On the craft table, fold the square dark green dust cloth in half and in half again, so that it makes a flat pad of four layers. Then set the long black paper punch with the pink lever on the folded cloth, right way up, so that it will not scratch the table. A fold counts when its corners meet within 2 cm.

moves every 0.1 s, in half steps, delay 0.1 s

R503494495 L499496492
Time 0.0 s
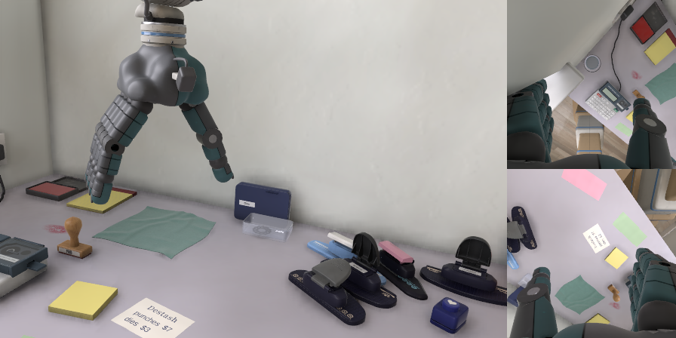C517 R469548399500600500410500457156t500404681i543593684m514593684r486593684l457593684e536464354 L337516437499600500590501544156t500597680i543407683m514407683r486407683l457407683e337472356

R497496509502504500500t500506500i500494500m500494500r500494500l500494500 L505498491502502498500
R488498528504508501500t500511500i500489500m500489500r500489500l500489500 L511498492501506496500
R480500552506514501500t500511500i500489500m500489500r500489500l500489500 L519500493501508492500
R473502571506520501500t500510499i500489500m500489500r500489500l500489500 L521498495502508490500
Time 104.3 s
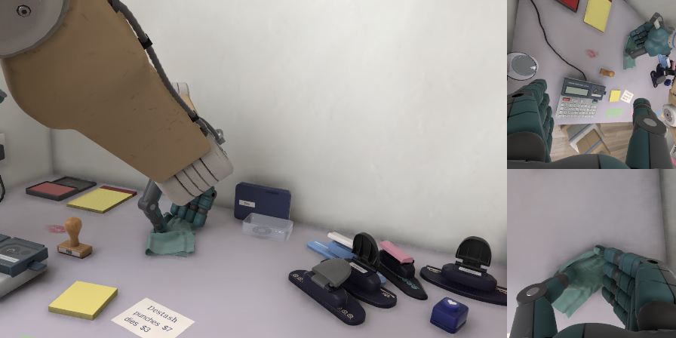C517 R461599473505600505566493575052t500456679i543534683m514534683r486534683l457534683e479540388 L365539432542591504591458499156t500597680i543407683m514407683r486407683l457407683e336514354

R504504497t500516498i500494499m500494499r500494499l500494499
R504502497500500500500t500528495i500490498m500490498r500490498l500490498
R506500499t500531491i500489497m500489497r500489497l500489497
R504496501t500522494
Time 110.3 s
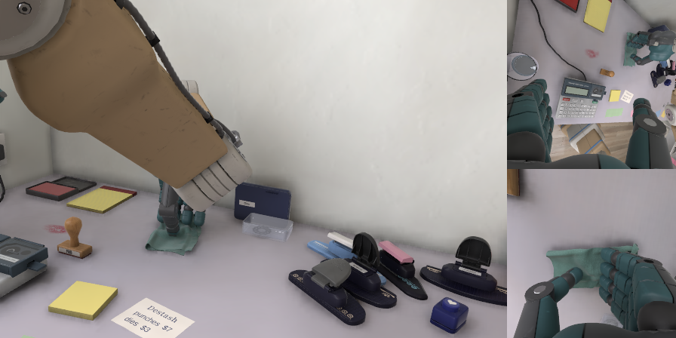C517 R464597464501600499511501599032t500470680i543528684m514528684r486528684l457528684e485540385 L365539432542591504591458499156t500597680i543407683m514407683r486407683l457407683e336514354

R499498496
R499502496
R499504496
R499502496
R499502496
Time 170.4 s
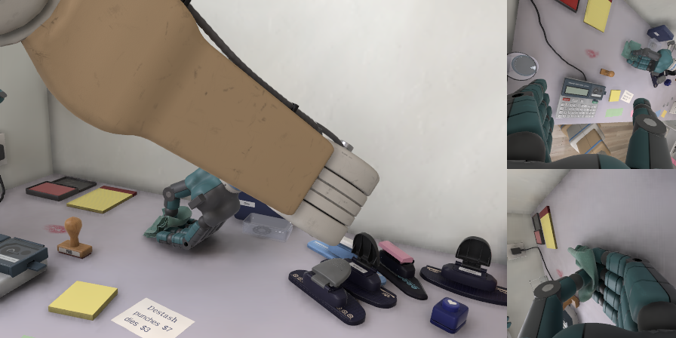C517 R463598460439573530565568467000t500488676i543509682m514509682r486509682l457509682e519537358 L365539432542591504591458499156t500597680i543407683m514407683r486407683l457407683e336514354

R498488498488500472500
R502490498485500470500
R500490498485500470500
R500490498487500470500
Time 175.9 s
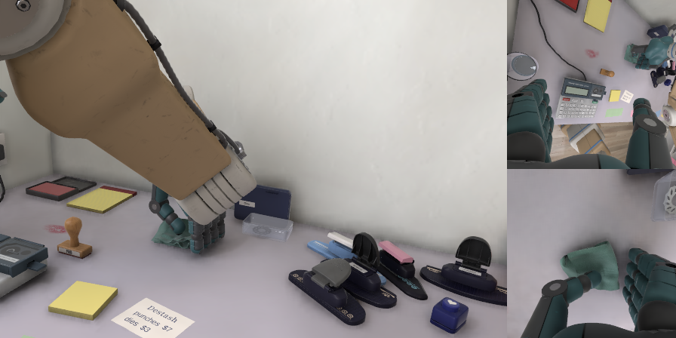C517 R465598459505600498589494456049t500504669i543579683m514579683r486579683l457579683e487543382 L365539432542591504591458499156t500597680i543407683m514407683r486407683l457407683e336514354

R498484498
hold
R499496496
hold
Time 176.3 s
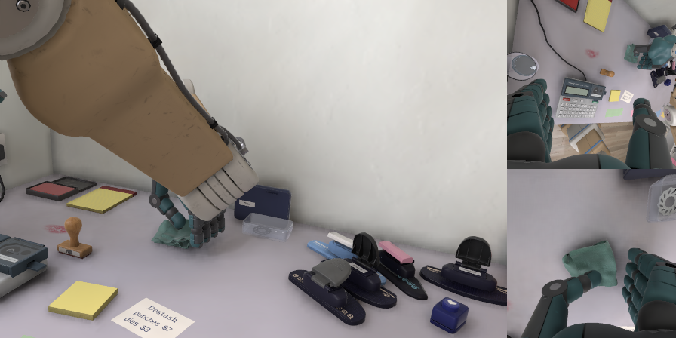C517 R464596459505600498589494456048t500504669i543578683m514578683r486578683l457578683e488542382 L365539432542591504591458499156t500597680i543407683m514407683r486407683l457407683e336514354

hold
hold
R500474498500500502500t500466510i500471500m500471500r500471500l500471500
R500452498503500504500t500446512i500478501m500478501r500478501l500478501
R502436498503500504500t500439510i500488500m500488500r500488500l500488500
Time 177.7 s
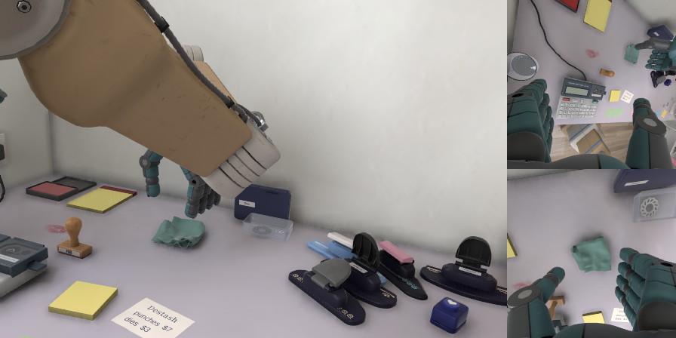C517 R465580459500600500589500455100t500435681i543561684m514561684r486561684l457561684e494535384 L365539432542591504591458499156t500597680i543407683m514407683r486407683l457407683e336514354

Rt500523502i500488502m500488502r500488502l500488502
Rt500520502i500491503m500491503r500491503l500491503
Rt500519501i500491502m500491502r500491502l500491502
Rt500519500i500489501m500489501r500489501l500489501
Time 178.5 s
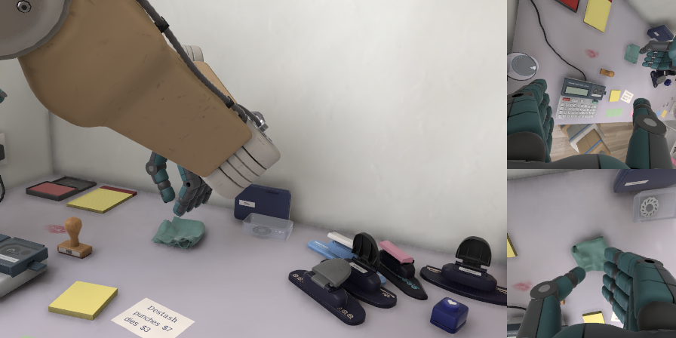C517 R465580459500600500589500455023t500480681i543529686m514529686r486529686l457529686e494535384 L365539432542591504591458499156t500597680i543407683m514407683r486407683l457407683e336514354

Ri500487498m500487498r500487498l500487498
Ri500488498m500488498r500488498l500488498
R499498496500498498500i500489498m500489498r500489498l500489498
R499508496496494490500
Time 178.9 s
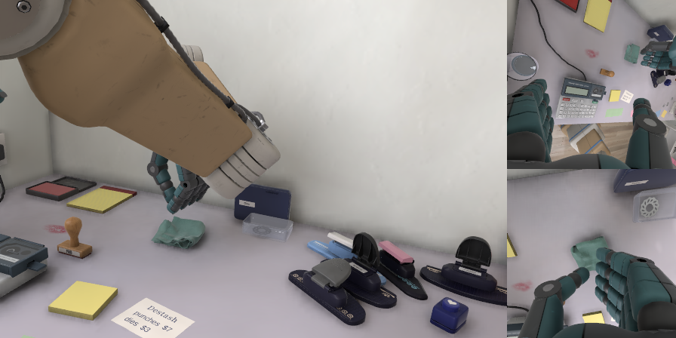C517 R465580459501600500590499456007t500483681i543516684m514516684r486516684l457516684e494535384 L365539432542591504591458499156t500597680i543407683m514407683r486407683l457407683e336514354

R499520496493488481500
R499528496492484475500i500498500m500498500r500498500l500498500
R499532494492482473500
R499530496492484475500
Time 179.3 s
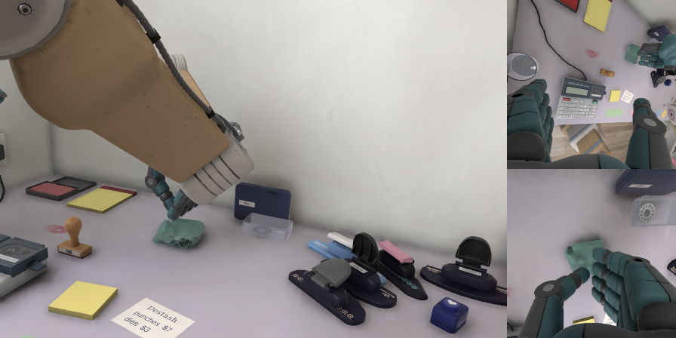C517 R465586459517598494592482466003t500483681i543512684m514512684r486512684l457512684e483540386 L365539433542591504591458499156t500597680i543407683m514407683r486407683l457407683e336514354

R499516496495490483500
R499502496
hold
hold
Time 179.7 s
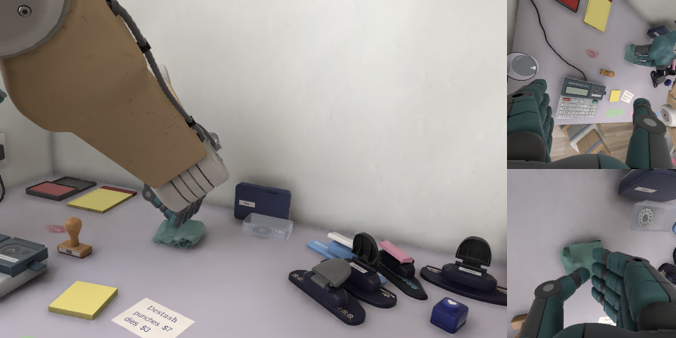C517 R465589459525597493592474471003t500483681i543511684m514511684r486511684l457511684e478542387 L365539432542591504591458499156t500597680i543407683m514407683r486407683l457407683e336514354

R499508496500498502500
R499520494500496502500
R499524494500496502500
R499520494
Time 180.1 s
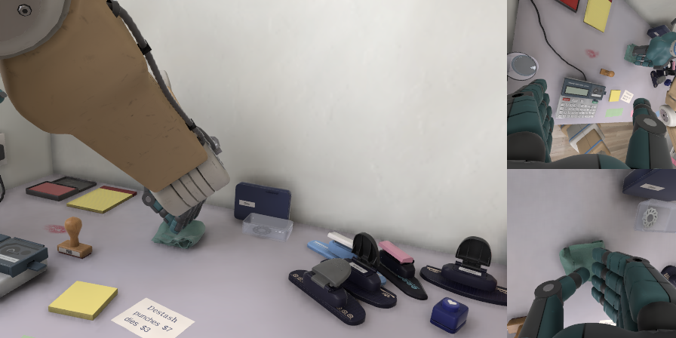C517 R465593458524597493593475473003t500483681i543511684m514511684r486511684l457511684e478544385 L365539432542591504591458499156t500597680i543407683m514407683r486407683l457407683e336514354

R497514494502498502500
R493508497
R490502500
R490498500
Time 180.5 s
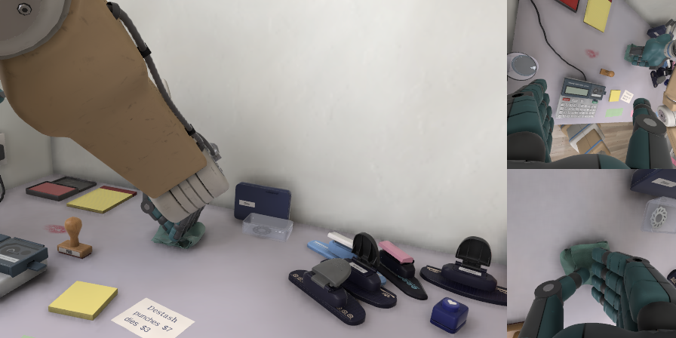C517 R464596458523597494594476474003t500483681i543511684m514511684r486511684l457511684e477545384 L365539432542591504591458499156t500597680i543407683m514407683r486407683l457407683e336514354

R494498499
hold
hold
hold
hold
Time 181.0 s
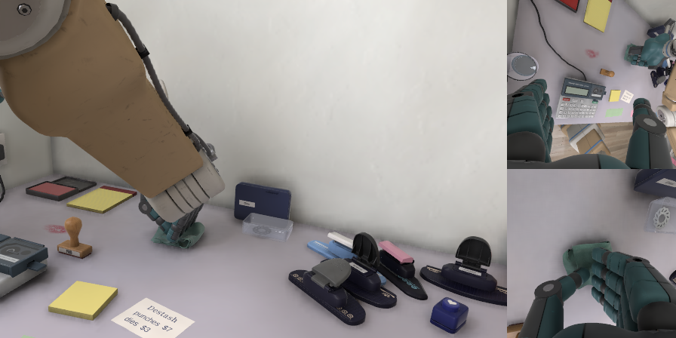C517 R463597459523597494594476474003t500483681i543511684m514511684r486511684l457511684e477545385 L365539432542591504591458499156t500597680i543407683m514407683r486407683l457407683e336514354

R499498496
R501500496
R501502496
R502502498
R500502498
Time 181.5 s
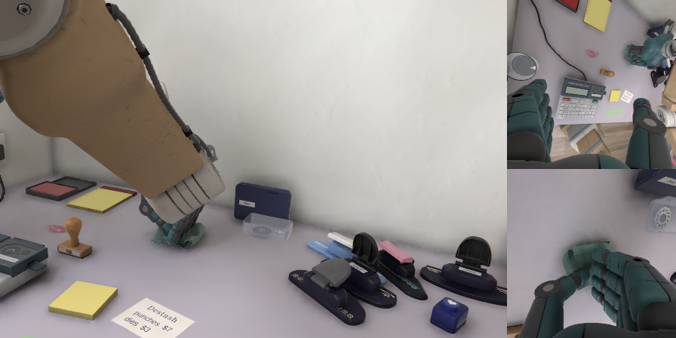C517 R464598459523597494594476474002t500483680i543511684m514511684r486511684l457511684e477545384 L365539432542591504591458499156t500597680i543407683m514407683r486407683l457407683e336514354

R499500496
R501500496
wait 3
Ri500507499m500507499r500507499l500507499
hold
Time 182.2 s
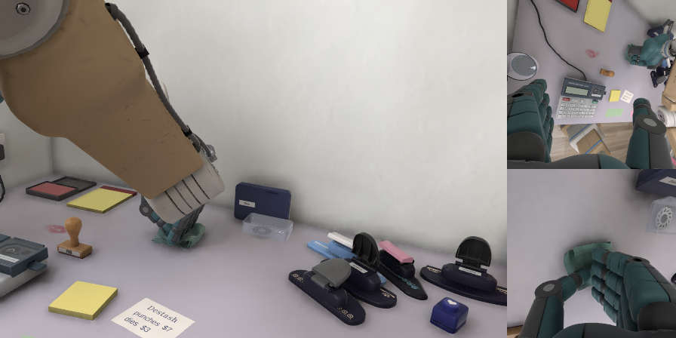C517 R464598459523597494594477474003t500484680i543513684m514513684r486513684l457513684e477545384 L365539432542591504591458499156t500597680i543407683m514407683r486407683l457407683e336514354

Ri500508499m500508499r500508499l500508499
Ri500510501m500510501r500510501l500510501
Ri500508501m500508501r500508501l500508501
hold
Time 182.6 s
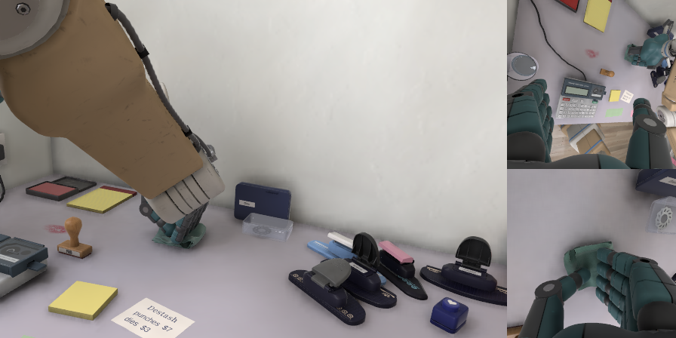C517 R464598459523597494594477474013t500484680i543524683m514524683r486524683l457524683e477545384 L365539432542591504591458499156t500597680i543407683m514407683r486407683l457407683e336514354

hold
hold
hold
R501500496501500506500
R503502493505500517500
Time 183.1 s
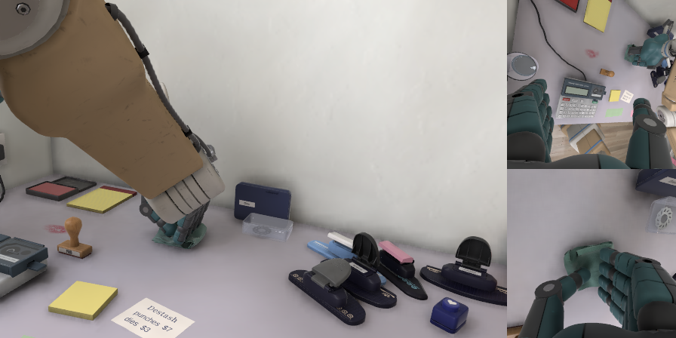C517 R464598459521598495594478474015t500485680i543525684m514525684r486525684l457525684e478545384 L365539432542591504591458499156t500597680i543407683m514407683r486407683l457407683e336514354

R505502493505500519500
hold
hold
hold
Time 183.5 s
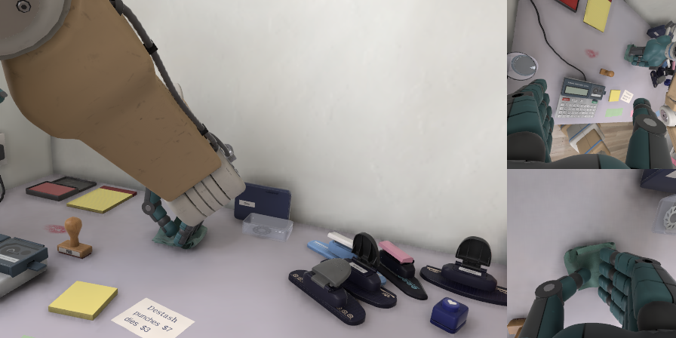C517 R464598459513599497596487474014t500485680i543526684m514526684r486526684l457526684e483545382 L365539432542591504591458499156t500597680i543407683m514407683r486407683l457407683e336514354

hold
hold
Ri500511500m500511500r500511500l500511500
Ri500516502m500516502r500516502l500516502
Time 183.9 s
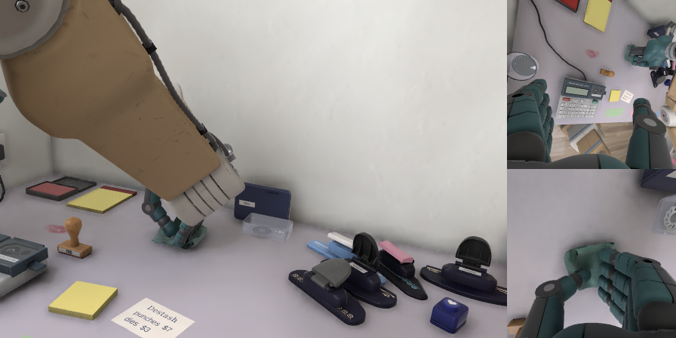C517 R464598459513599497596487474019t500485680i543531684m514531684r486531684l457531684e483545382 L365539432542591504591458499156t500597680i543407683m514407683r486407683l457407683e336514354

Ri500517502m500517502r500517502l500517502
Ri500516501m500516501r500516501l500516501
Ri500515500m500515500r500515500l500515500
Ri500514499m500514499r500514499l500514499
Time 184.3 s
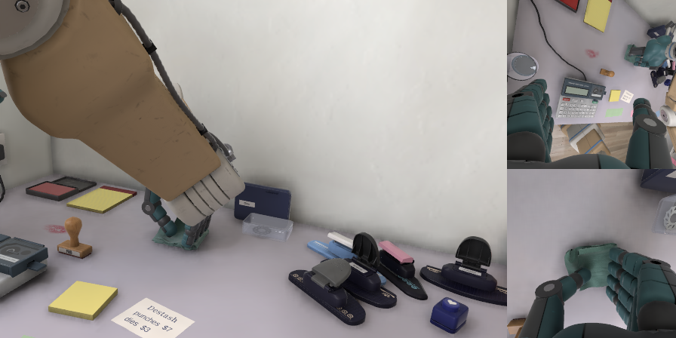C517 R464598459513599497596487474037t500485680i543548685m514548685r486548685l457548685e483545382 L365539432542591504591458499156t500597680i543407683m514407683r486407683l457407683e336514354

Ri500513499m500513499r500513499l500513499
Ri500511498m500511498r500511498l500511498
Ri500507499m500507499r500507499l500507499
hold
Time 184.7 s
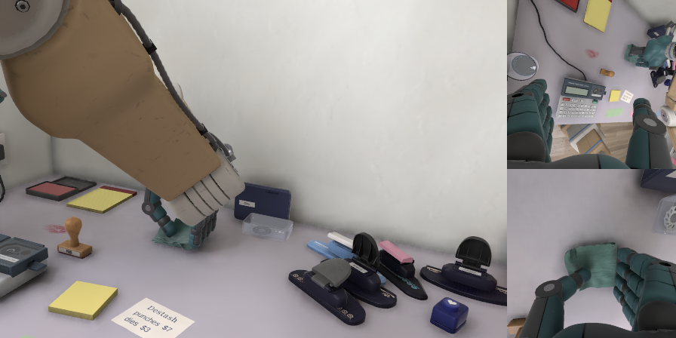C517 R464598459513599497596487474051t500485680i543562684m514562684r486562684l457562684e483545382 L365539432542591504591458499156t500597680i543407683m514407683r486407683l457407683e336514354

hold
R499484496t500477502i500479500m500479500r500479500l500479500
R499468496t500460500i500484500m500484500r500484500l500484500
R502456498501504504500t500458499i500493499m500493499r500493499l500493499
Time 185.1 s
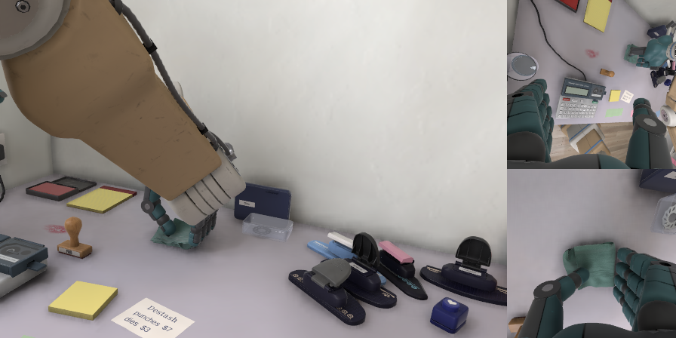C517 R464596459513599497596487473052t500471681i543549684m514549684r486549684l457549684e484544383 L365539433542591504591458499156t500597680i543407683m514407683r486407683l457407683e336514354

R504452497504508510500t500466498i500508499m500508499r500508499l500508499
R506448497504512512500t500475499i500515500m500515500r500515500l500515500
R506448499502512512500i500513500m500513500r500513500l500513500
R504454499502512512500
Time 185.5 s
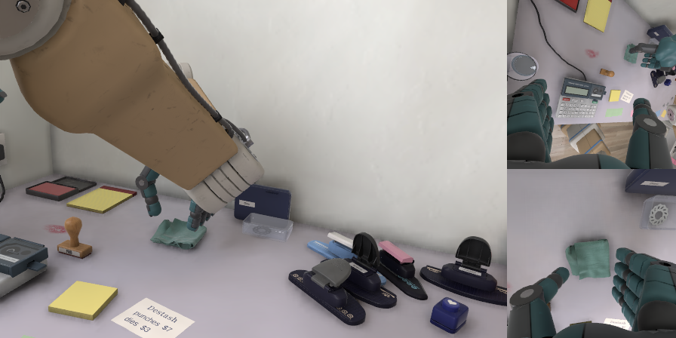C517 R465586459505600499594495466096t500438680i543560684m514560684r486560684l457560684e491538383 L365539432542591504591458499156t500597680i543407683m514407683r486407683l457407683e336514354

R502460500502510512500
R502476498
hold
hold
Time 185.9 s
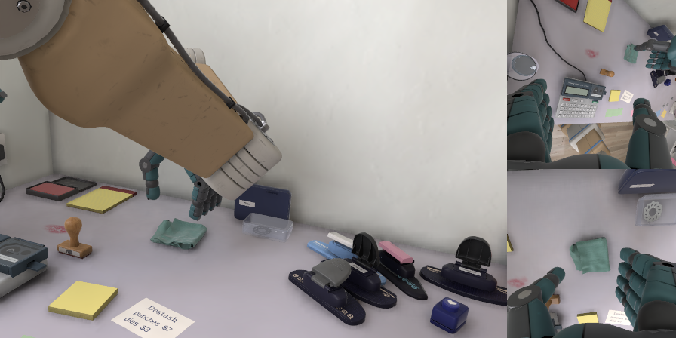C517 R465581459500600499592500462104t500434680i543563683m514563683r486563683l457563683e495535384 L365539432542591504591458499156t500597680i543407683m514407683r486407683l457407683e336514354

hold
hold
R510508484
R520522471502500498500
R525530464
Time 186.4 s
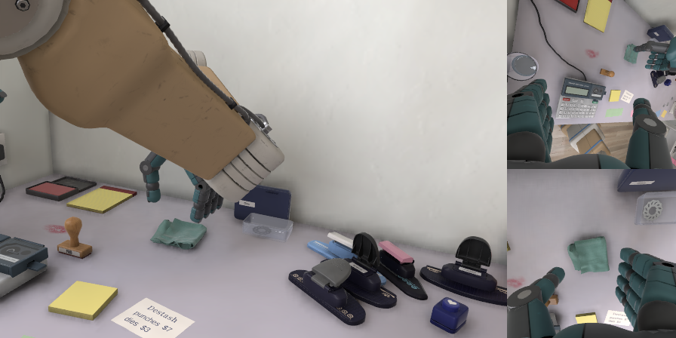C517 R467584456500600499592499462104t500434680i543563683m514563683r486563683l457563683e498536381 L365539433542591504591458499156t500597680i543407683m514407683r486407683l457407683e336514354

R527532463
R527534463500502500500
R525532464500502498500
R518528473
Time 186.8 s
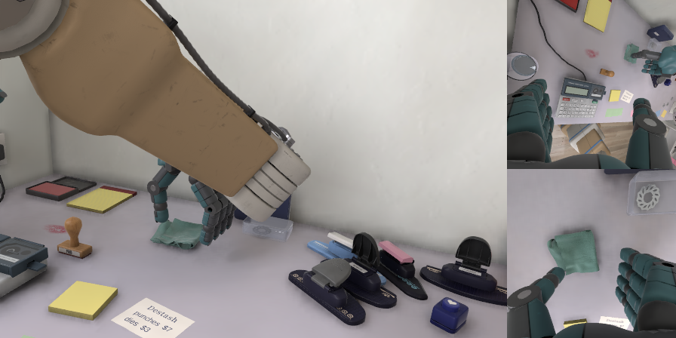C517 R473592449501600500592499461104t500434680i543563683m514563683r486563683l457563683e505539373 L365539432542591504591458499156t500597680i543407683m514407683r486407683l457407683e336514354

R510522484
R503518491
R499514496
R496506501
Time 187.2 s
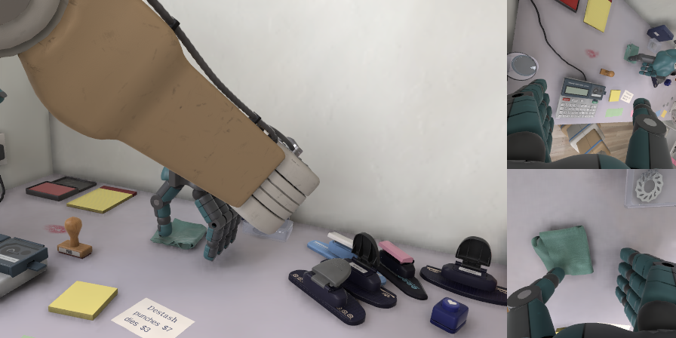C517 R474597447502600500592498461104t500434680i543563683m514563683r486563683l457563683e505541371 L365539432542591504591458499156t500597680i543407683m514407683r486407683l457407683e336514354

R492500503
R492496501
R492496501
R494496503
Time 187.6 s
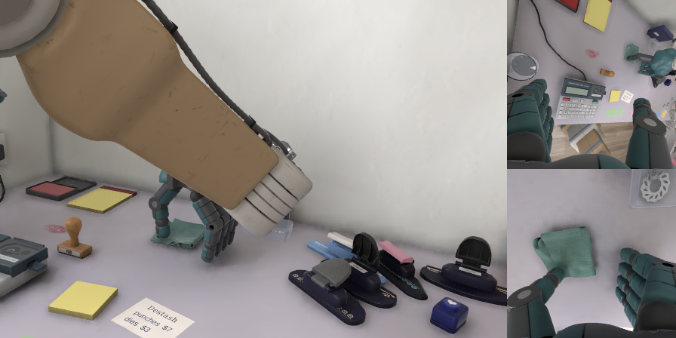C517 R473598448502600500592498461104t500434680i543563683m514563683r486563683l457563683e503542371 L365539432542591504591458499156t500597680i543407683m514407683r486407683l457407683e336514354

R494498503
hold
hold
R499494496
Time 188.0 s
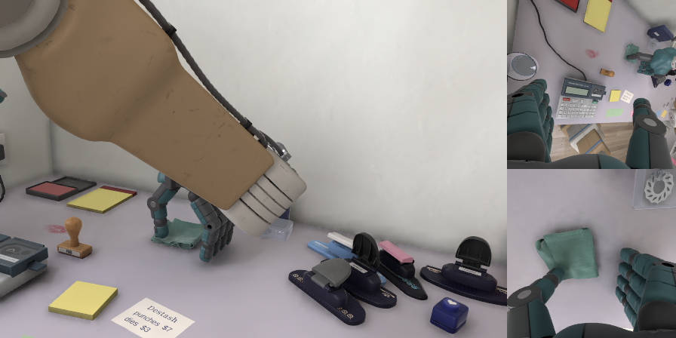C517 R472598449502600500592498461104t500434680i543563683m514563683r486563683l457563683e502542372 L365539432542591504591458499156t500597680i543407683m514407683r486407683l457407683e336514354

hold
R499494496
R503488493
R509482491
R510488488
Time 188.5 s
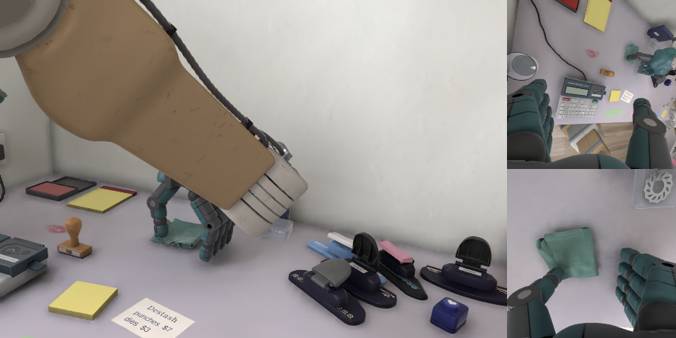C517 R473597448502600500592498461104t500434680i543563683m514563683r486563683l457563683e504541372 L365539432542591504591458499156t500597680i543407683m514407683r486407683l457407683e336514354

R510500488
R507506493
R502506498
R496502501
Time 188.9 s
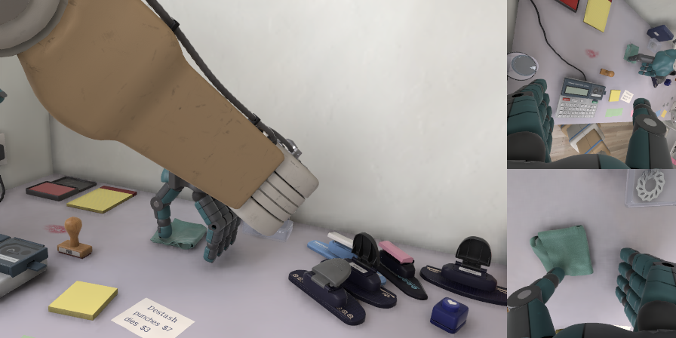C517 R475598447502600500592498461104t500434680i543563683m514563683r486563683l457563683e505541370 L365539432542591504591458499156t500597680i543407683m514407683r486407683l457407683e336514354

R492498501
R492496501
R494496501
R494496501
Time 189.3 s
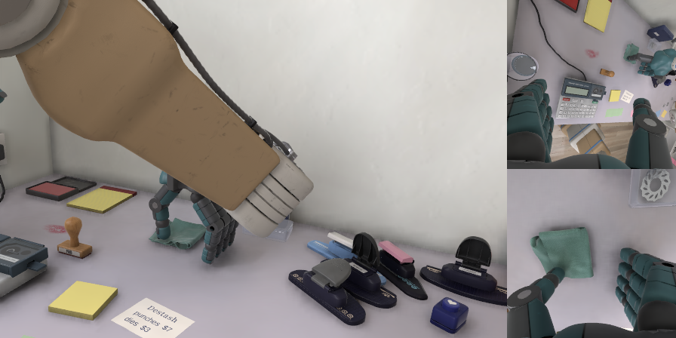C517 R473598448502600500592498461104t500434680i543563683m514563683r486563683l457563683e503542371 L365539432542591504591458499156t500597680i543407683m514407683r486407683l457407683e336514354

R494496501
R496496501
hold
hold
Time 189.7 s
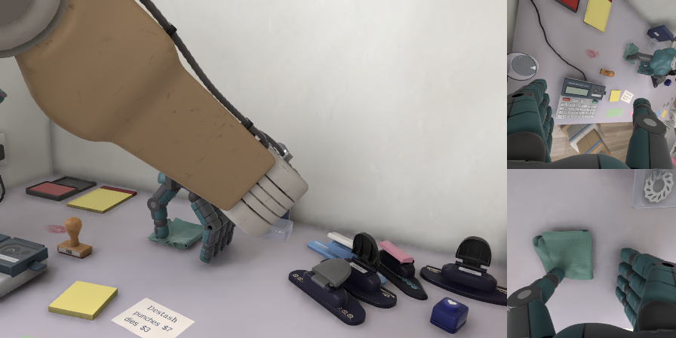C517 R472598449502600500592498461104t500434680i543563683m514563683r486563683l457563683e502542372 L365539432542591504591458499156t500597680i543407683m514407683r486407683l457407683e336514354

R499478496t500503500i500497500m500497500r500497500l500497500
R500460498500498500500t500509500i500491500m500491500r500491500l500491500
R494454503500492498500t500512500i500488500m500488500r500488500l500488500
R489460506500482498500t500512500i500488500m500488500r500488500l500488500
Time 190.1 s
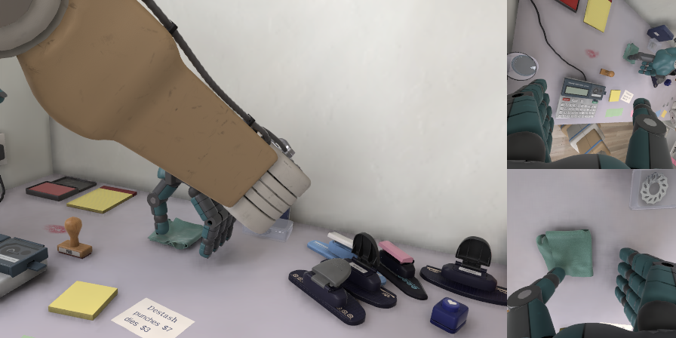C517 R472593449502600500593498463095t500437680i543558683m514558683r486558683l457558683e503540374 L365539432542591504591458499156t500597680i543407683m514407683r486407683l457407683e336514354

R483472509502464498500t500512500i500488500m500488500r500488500l500488500
R480482515502446498500t500512500i500488500m500488500r500488500l500488500
R476488516501440496500t500512500i500488500m500488500r500488500l500488500
R474488518503438495500t500512500i500488500m500488500r500488500l500488500
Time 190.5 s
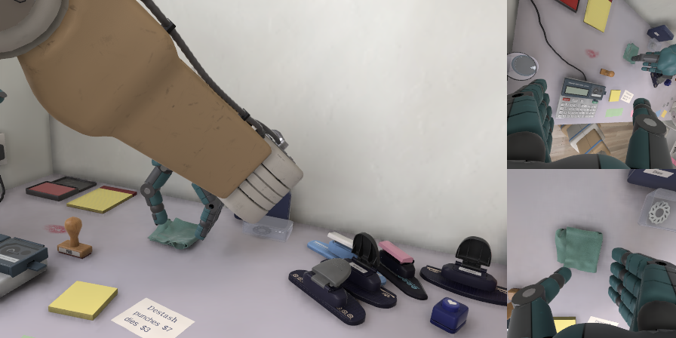C517 R469589452504600501600496493068t500450680i543544684m514544684r486544684l457544684e498540377 L365539432542591504591458499156t500597680i543407683m514407683r486407683l457407683e336514354

R474490518503438495500t500512500i500489500m500489500r500489500l500489500
R474490518501440496500t500511500i500495500m500495500r500495500l500495500
R474490518501440496500t500505500i500496500m500496500r500496500l500496500
R472488518503438495500t500505500
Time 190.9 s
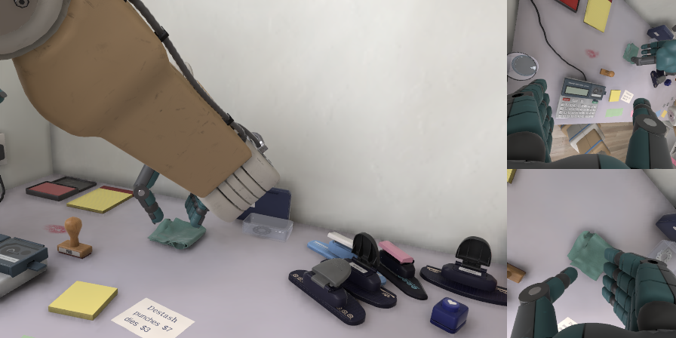C517 R463587457506600504592493539046t500462681i543533684m514533684r486533684l457533684e492541381 L365539432542591504591458499156t500597680i543407683m514407683r486407683l457407683e336514354

R474490518503438495500t500505498i500497499m500497499r500497499l500497499
R474490518504438497500t500502500i500499500m500499500r500499500l500499500
R474490518502440498500t500505499i500498500m500498500r500498500l500498500
R476488518501444496500t500510497i500496499m500496499r500496499l500496499
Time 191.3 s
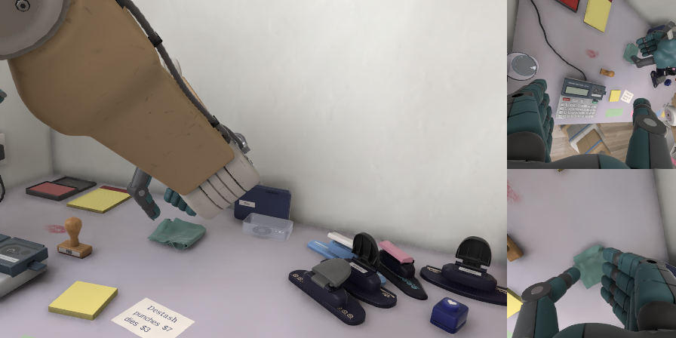C517 R457586463505600509559490580040t500465680i543531683m514531683r486531683l457531683e486542383 L365539432542591504591458499156t500597680i543407683m514407683r486407683l457407683e336514354

R481490511502456498500t500501500i500499500m500499500r500499500l500499500
R487492506502470498500t500498501i500501500m500501500r500501500l500501500
R494494503502486500500
hold
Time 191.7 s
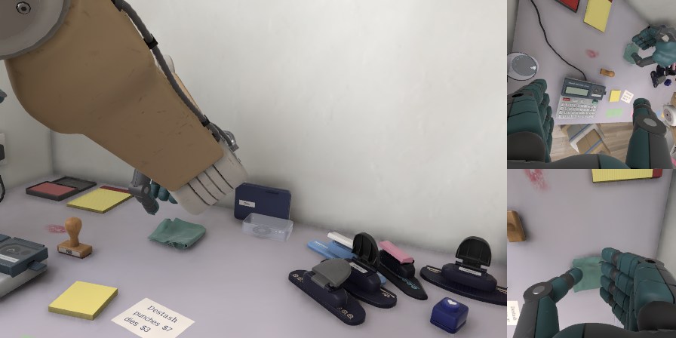C517 R454585465505599510538489592036t500468680i543530683m514530683r486530683l457530683e484542385 L365539432542591504591458499156t500597680i543407683m514407683r486407683l457407683e336514354

hold
hold
R499504494506488499500t500505500i500496500m500496500r500496500l500496500
R497512492510474500500
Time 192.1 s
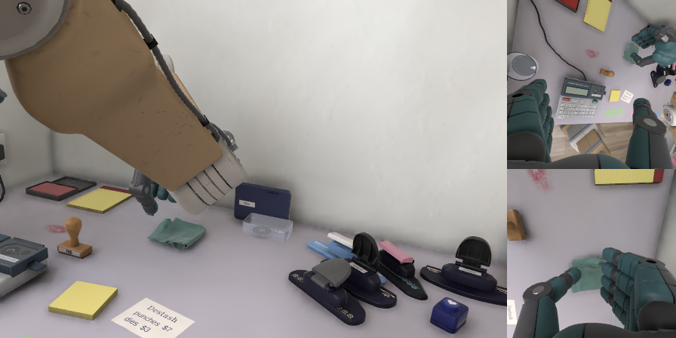C517 R454585465504599511536488592038t500466680i543530683m514530683r486530683l457530683e485542384 L365539432542591504591458499156t500597680i543407683m514407683r486407683l457407683e336514354

R496516490510468502500i500496500m500496500r500496500l500496500
R499516492510468502500t500505500i500496500m500496500r500496500l500496500
R499518492510470502500t500505500i500496500m500496500r500496500l500496500
R497520494509476503500i500496500m500496500r500496500l500496500
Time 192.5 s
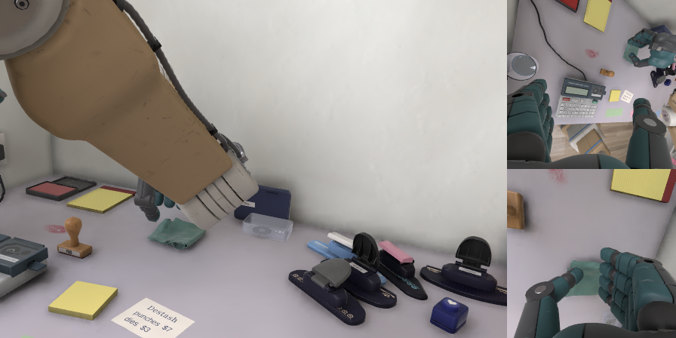C517 R453590464499598520511480597026t500472680i543525683m514525683r486525683l457525683e490546378 L365539432542591504591458499156t500597680i543407683m514407683r486407683l457407683e336514354

R497522496504488501500t500506499i500498500m500498500r500498500l500498500
R497524496t500501500
R499514496t500506499i500498500m500498500r500498500l500498500
Rt500512496i500495499m500495499r500495499l500495499
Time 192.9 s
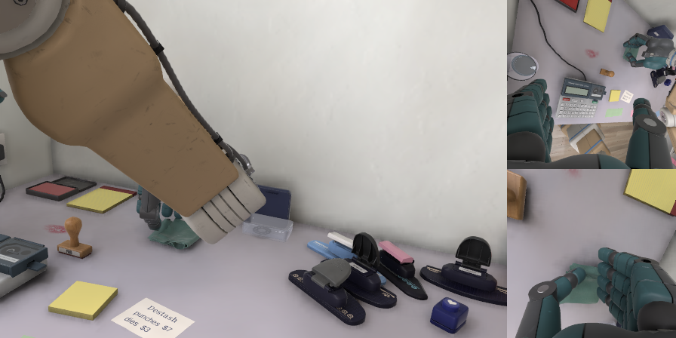C517 R453595464497598522506479598021t500476680i543523683m514523683r486523683l457523683e490548375 L365539432542591504591458499156t500597680i543407683m514407683r486407683l457407683e336514354

Rt500502500i500500501m500500501r500500501l500500501
Rt500496501i500501501m500501501r500501501l500501501
R500496498
R500504498i500501500m500501500r500501500l500501500
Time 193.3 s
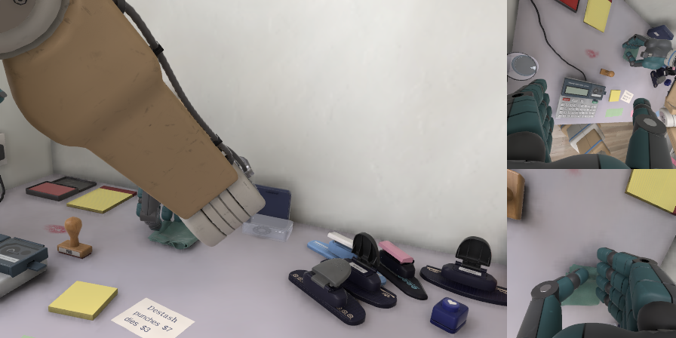C517 R453595464497598522506478597017t500479679i543521684m514521684r486521684l457521684e490548375 L365539432542591504591458499156t500597680i543407683m514407683r486407683l457407683e336514354

R498512498
R499510496
R499500496
hold
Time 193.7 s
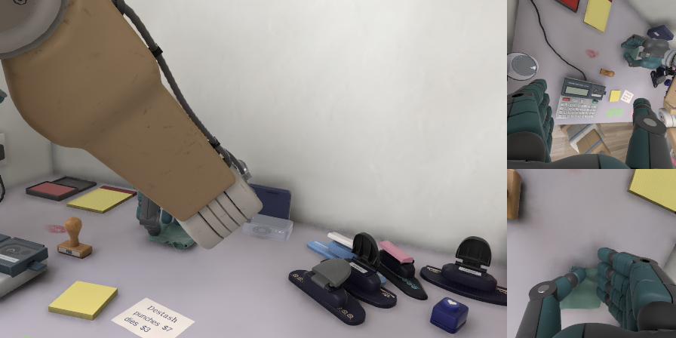C517 R453598464497598522506478597020t500476680i543522683m514522683r486522683l457522683e489549375 L365539432542591504591458499156t500597680i543407683m514407683r486407683l457407683e336514354

hold
hold
Rt500498501
R500498498
hold
R500500498
Rt500498501
hold
R500502498
hold
Rt500497501
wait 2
R500502498496498501500
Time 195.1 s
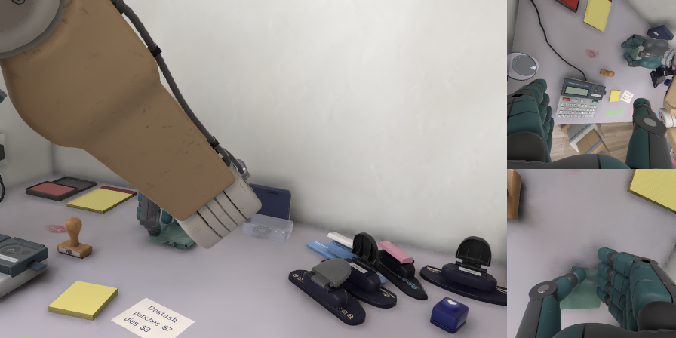C517 R453598464497598521506479598021t500475680i543522683m514522683r486522683l457522683e489549375 L365539432542591504591458499156t500597680i543407683m514407683r486407683l457407683e336514354

R500502500488498500500
R500502500486500500500
R500502498492500501500
hold
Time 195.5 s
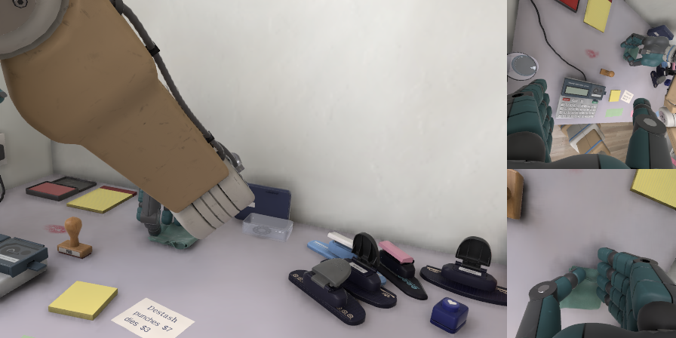C517 R453598465497599513505487599021t500475680i543522683m514522683r486522683l457522683e486547379 L365539433542591504591458499156t500597680i543407683m514407683r486407683l457407683e336514354

hold
R499498494
Rt500496501
hold
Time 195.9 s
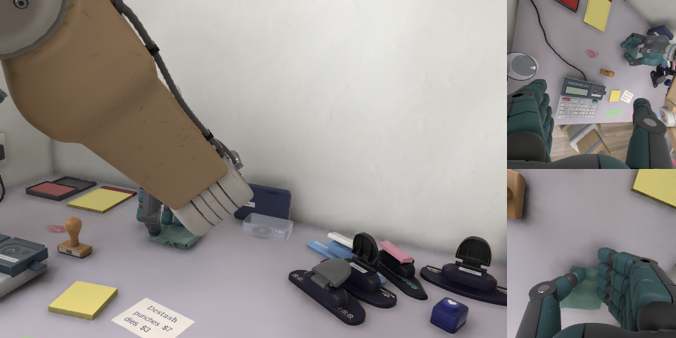C517 R453598464496599513505487599021t500475680i543522683m514522683r486522683l457522683e486547379 L365539432542591504591458499156t500597680i543407683m514407683r486407683l457407683e336514354

hold
R499500496498500500500
R500502498494500499500
R500502498494500499500
hold
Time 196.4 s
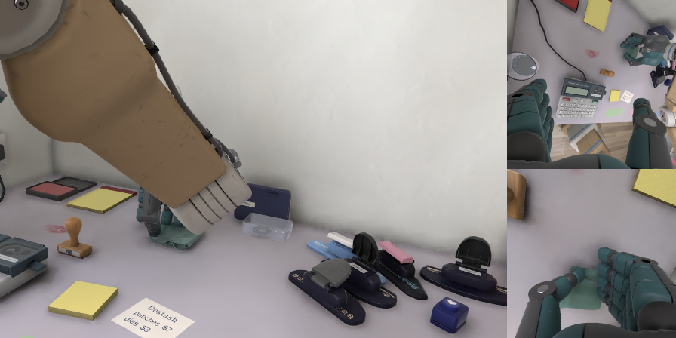C517 R453598465497599510505490599022t500474680i543522683m514522683r486522683l457522683e484546381 L365539432542591504591458499156t500597680i543407683m514407683r486407683l457407683e336514354

hold
R501500496500500500500
Rt500498501
hold
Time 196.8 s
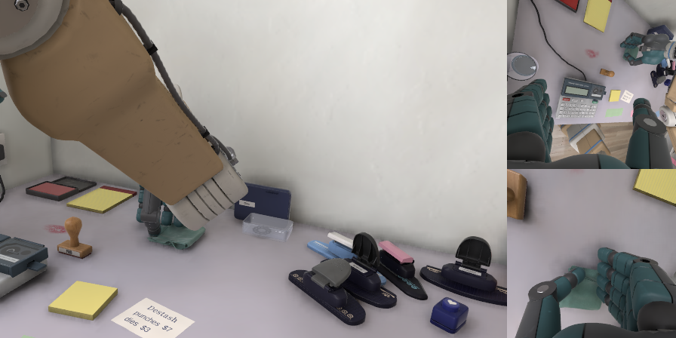C517 R453598465496600509505491599021t500475680i543522683m514522683r486522683l457522683e484546381 L365539432542591504591458499156t500597680i543407683m514407683r486407683l457407683e336514354

hold
Ri500508500m500508500r500508500l500508500
hold
hold
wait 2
